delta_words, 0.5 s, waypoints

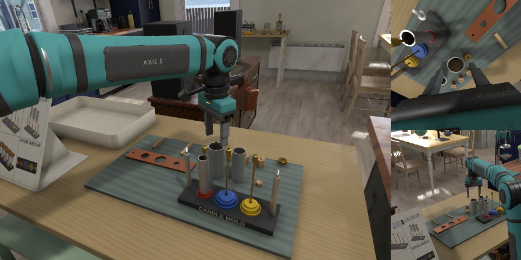R 41 340 588, 0 100 0, -50 0 86, 62. Camera 489, -2 48 88, 100 5 0

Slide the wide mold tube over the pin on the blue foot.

R left 1 down 43 tipaway 0
